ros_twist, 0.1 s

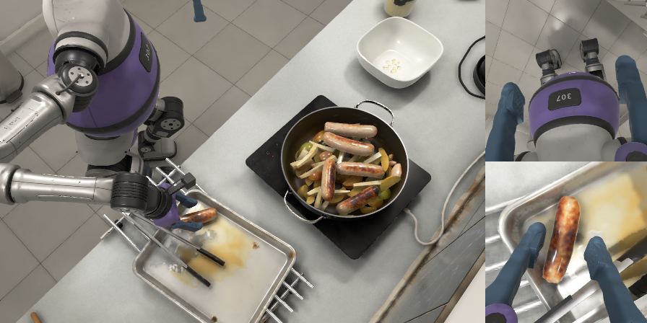R 323 -572 77, 43 9 -90, 20 -98 0, 45. L 371 -62 254, 0 0 -100, 0 -100 0, 100. Camera 489 -937 1030, -4 46 -89, 100 -5 -7

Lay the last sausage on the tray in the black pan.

right_twist: {linear: {x: -0.008, y: 0.000, z: -0.071}, angular: {x: 0.00, y: 0.00, z: 0.00}}
right_gripper: {position: 0.045}
left_twist: {linear: {x: 0.000, y: 0.000, z: 0.000}, angular: {x: 0.00, y: 0.00, z: 0.00}}
left_gripper: {position: 0.100}
